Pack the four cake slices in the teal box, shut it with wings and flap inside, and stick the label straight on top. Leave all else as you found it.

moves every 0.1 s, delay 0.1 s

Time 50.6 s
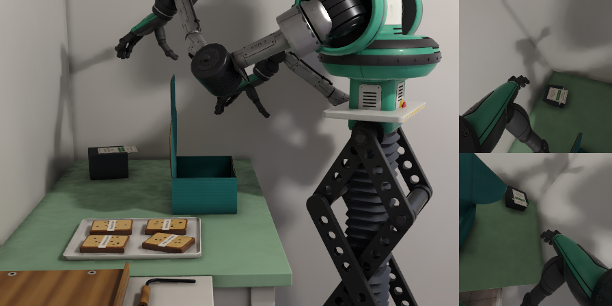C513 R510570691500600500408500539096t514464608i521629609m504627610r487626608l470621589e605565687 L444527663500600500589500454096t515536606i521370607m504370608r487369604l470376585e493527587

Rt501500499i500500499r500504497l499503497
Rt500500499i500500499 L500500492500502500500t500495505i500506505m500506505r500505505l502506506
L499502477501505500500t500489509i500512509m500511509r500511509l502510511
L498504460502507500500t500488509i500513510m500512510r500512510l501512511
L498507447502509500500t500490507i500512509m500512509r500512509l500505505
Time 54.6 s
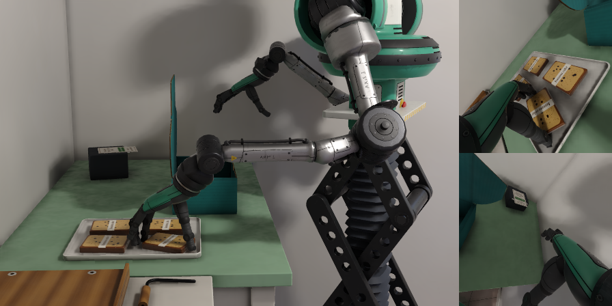C513 R510570691500600500408500539096t515464606i521630607m504630609r487631605l469625583e605565687 L467608534499600501593501464096t515510624i521401626m504396626r488398622l472397603e572554534

Lt500495501i500505500m500504500r500505500
Lt500494500i500505500m500505500r500505500
Lt500499500i500499500m500505500r500505500l500498499
Lt500501500i500499500m500505500r500505500
Lm500505500r500505500
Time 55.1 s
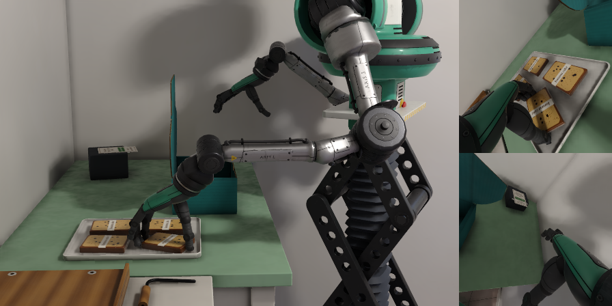C513 R510570691500600500408500539096t515464606i521630607m504630609r487631605l469625583e605565687 L467608534499600500593501464090t515508624i521403625m504404625r488406621l472397603e572554534

Lm500505500r500499500
Lm500505500l500498499
Lt500493502i500503501m500499500r500501500l500496498
Lt500488503i500505501m500501500r500501500l500497498
Lt500485503i500507501m500502500r500502500l501500500
Lm500504500r500502500l500501501
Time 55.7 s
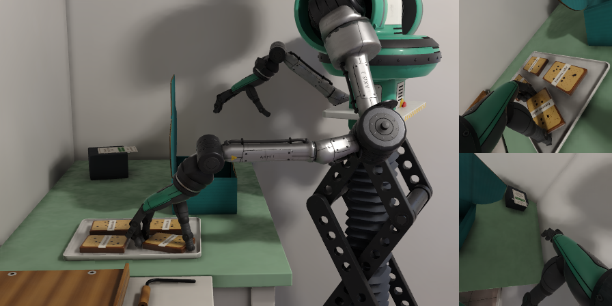C513 R510570691500600500408500539096t515464606i521630607m504630609r487631605l469625583e605565687 L467608534499600500593501464088t515508624i521405626m504405625r487406621l472393601e572554534

Lt500488502m500505500
Lr500503500l500501501
Ll500502501
L501498500
L504486502500502500500
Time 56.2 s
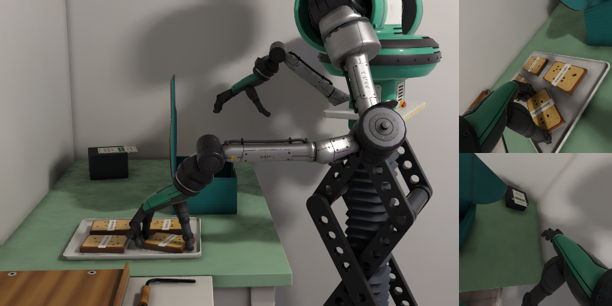C513 R510570691500600500408500539096t515464606i521630607m504630609r487631605l469625583e605565687 L467608534499600500593501464086t515507624i521405626m504405625r487406621l472396602e572554534

L509473507500505500500t499489502l500498499
L520467518500511500500e517492495
L531468529500517500500
L534472537500522501500l500501501
L532476543501525500500
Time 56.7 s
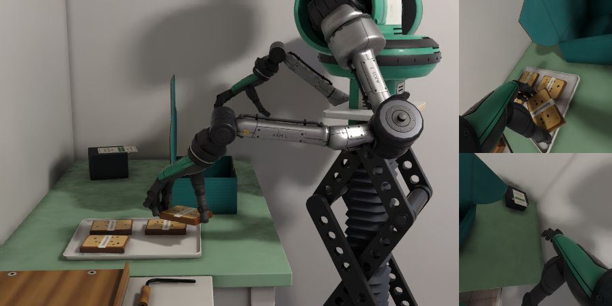C513 R510570691500600500408500539096t515464606i521630607m504630609r487631605l469625583e605565687 L477594543498600500584502446086t515507624i521405626m504405625r487406621l472394601e579550532

L525478548501526500500
L517479552501526500500
L509482555501525499500
L504485558501524499500
L499488559501522499500
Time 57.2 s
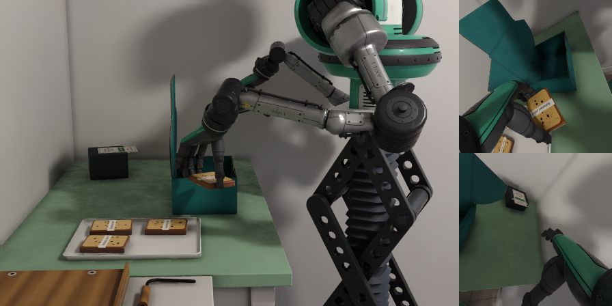C513 R510570691500600500408500539096t515464606i521630607m504630609r487631605l469625583e605565687 L487582574498600501547502412086t515507624i521405626m504405625r487406621l472395602e575546525

L496491559501519499500e452511499
L493494560501518499500e448512505
L492497560501517500500e445510511
L491499558500515500500e447509517
L491502554500514500500t498489502r501503501e452509523
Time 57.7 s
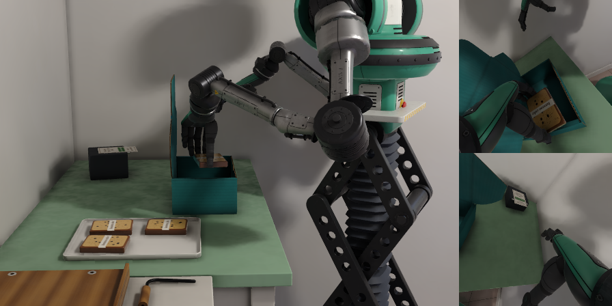C513 R510570691500600500408500539096t515464606i521630607m504630609r487631605l469625583e605565687 L484580605500600501516501401086t515507624i521405626m504405625r487406621l472395602e547552529

L493504542501511500500e465508522
L495506528501507500500
L497505514r501502500
L499501504
hold
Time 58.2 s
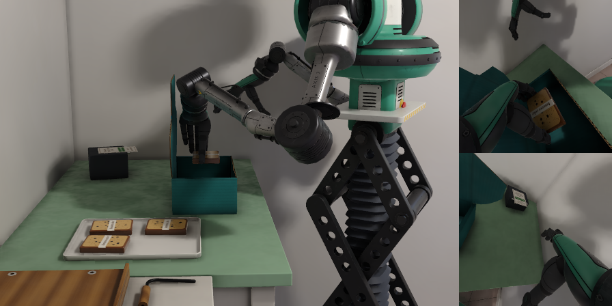C513 R510570692500600500408500539096t515464606i521630607m504630609r487631605l469625583e605565687 L482582618501600501504501400087t514507624i521406626m504405626r488406622l472395602e536554536

hold
L500513502
L500529503
L501541502t501489502i499505500r500502500
L501544500
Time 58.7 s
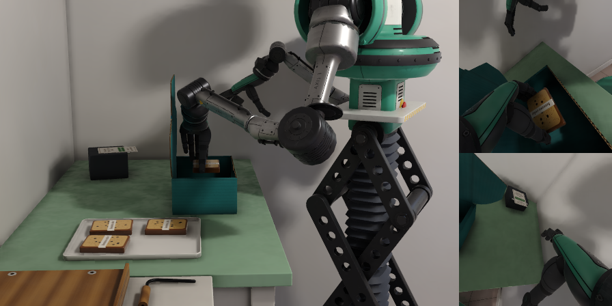C513 R510570691500600500408500539096t515464606i521630607m504630609r487631605l469625583e605565687 L482591619501600501504501400087t514507624i521406626m504405626r488406622l472395602e538555537

L501539500
L501529500
L500521500500500501500
L500514500
L500507500
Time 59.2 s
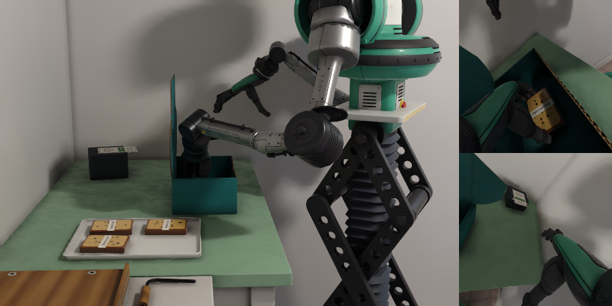C513 R510570691500600500408500539096t515464606i521630607m504630609r487631605l469625583e605565687 L482608619500600501504501400086t515507624i521405625m504405626r488406622l472395602e542557539

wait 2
Lt499492502i500504501m500503500
Lt500497501i500501500m500501500r500501500
Lt500501500i500499500m500499500r500499500
Lr500498500l500498499
Lt500501500i500498500m500498500r500498500l500497498
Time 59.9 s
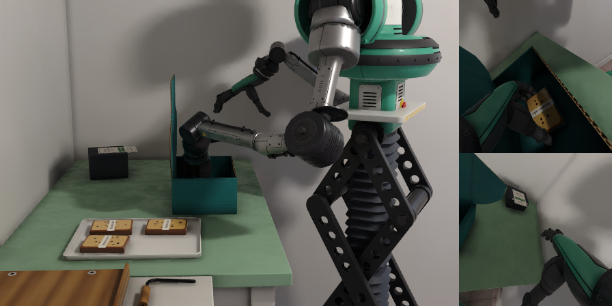C513 R510570691500600500408500539096t515464606i521630607m504630609r487631605l469625583e605565687 L482609619500600501504501400090t515509624i521404625m504404625r487405622l472394601e542557539

Lt500502500i500498500m500497500r500497500l500497498
Lt500505498i500494500m500493500r500493500l500496497
Lt500510495i500487497m500487498r500485498l500493494
Lt500508496i500489496m500488497r500487497
Lt500504498l500495496
L500497500t499500500r500497499
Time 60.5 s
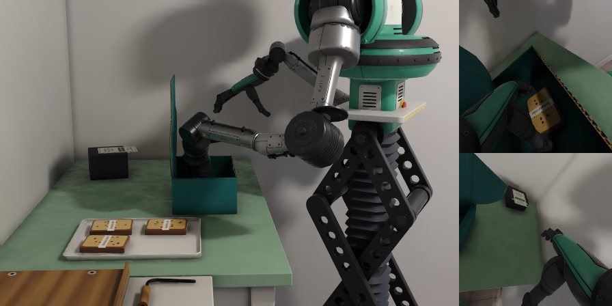C513 R510570691500600500408500539096t515464606i521630607m504630609r487631605l469625583e605565687 L482609619500600501504501400096t515518620i521391622m504390623r487390619l473390598e542557539

L500483500t500499501l499497498e500499500
L500467500l499499499
L500452498l499501501
L501445493500498500500l500504503
L506452477499491501500l500503502e510491481
